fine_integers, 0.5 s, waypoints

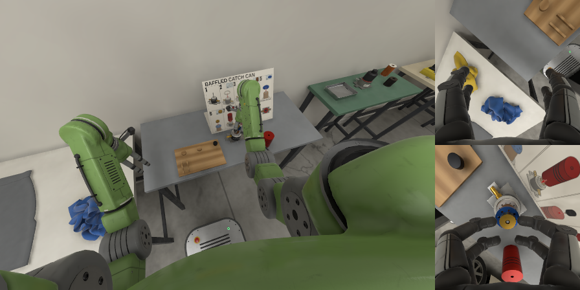R 561 -300 92, 0 0 -100, 80 -59 0, 31, tips 18 -23 131, 18 23 131, -18 20 130, -18 -20 130. L 483 235 196, 26 3 -97, -76 -61 -22, 126, tips 18 74 147, 18 -74 147, -18 -74 147, -18 74 147. Base. Head -17 57. Camera 100 -21 743, 51 -16 -84, -30 -95 0
56075,-30020,9176,-28026,-14137,-48,3054,1803,-2345,13063,1842,2309,13117,-1842,1956,13007,-1842,-1966,12992,48311,23492,19622,-26831,13105,-3327,12610,1842,7400,14657,1842,-7408,14653,-1842,-7408,14653,-1842,7408,14653,0,0,0,-3049,10027

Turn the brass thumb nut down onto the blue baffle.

56394,-30220,9180,-26817,-16302,-33,2906,1802,-2304,13051,1842,2296,13057,-1842,2236,13066,-1842,-2238,13052,48336,23476,19608,-26835,13105,-3333,12610,1842,7401,14657,1842,-7409,14653,-1842,-7408,14653,-1842,7408,14653,-6,-1,-2,-3054,10025
